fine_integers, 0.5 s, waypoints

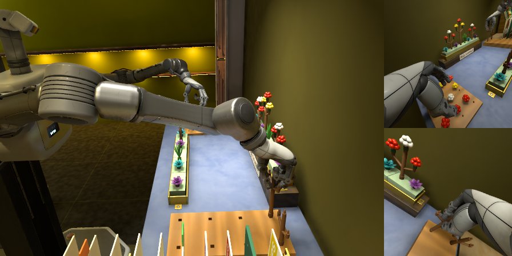R 837 -327 139, 0 -1 -100, 100 0 0, 5, tips 16 38 134, 26 58 136, 7 59 136, -11 45 65. L 632 378 111, -9 -42 -91, -91 40 -9, 62, tips 12 -12 134, 25 -89 136, 7 -90 135, -11 -44 71. Base. Camera 640 -918 586, -2 91 -42, 100 0 -5
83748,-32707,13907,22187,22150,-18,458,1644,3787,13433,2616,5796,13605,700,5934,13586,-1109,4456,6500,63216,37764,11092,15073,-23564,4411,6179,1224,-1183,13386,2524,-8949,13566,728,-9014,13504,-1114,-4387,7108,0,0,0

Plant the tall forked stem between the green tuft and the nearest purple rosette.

83146,-30437,17926,22239,22095,118,0,1721,4362,13267,2510,5558,13473,663,5695,13459,-1108,4409,6525,63193,37821,11090,15199,-23516,4377,6283,1257,-1187,13390,2618,-8967,13569,724,-8988,13597,-1117,-4406,7084,-66,15,1
